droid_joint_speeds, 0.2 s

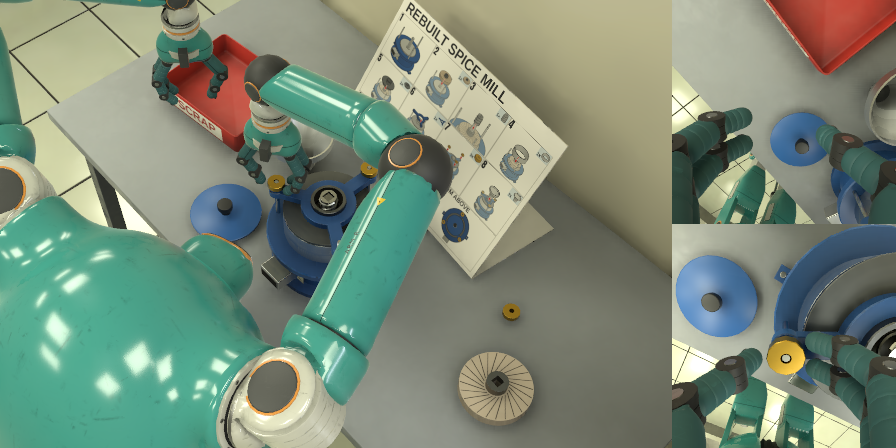R joints 113 21 -90 85 107 -76 152, 398 100 173, -1 0 -100, 38 -93 -1, 33, tips 0 -25 146, 12 24 147, -12 24 147. L joints 114 81 -108 106 -72 74 -8, 441 318 203, 0 1 -100, 66 -75 -1, 48, tips 0 33 146, 12 -32 146, -12 -32 146. Torso joints 480. Base. Camera -293 -529 1382, 46 34 -82, 60 -80 1

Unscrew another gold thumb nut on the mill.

[-0.01, -0.01, 0.01, -0.01, -0.01, -0.01, -0.11, 0.81, 0.000, 0.023, 0.000, 0.000, -0.026, 0.000, 0.000, -0.025, 0.000, 0.00, 0.00, 0.00, -0.01, 0.00, 0.00, 0.00, 0.61, 0.000, 0.000, 0.000, 0.000, 0.000, 0.000, 0.000, 0.000, 0.000, 0.000, 0.000, 0.000, 0.00]
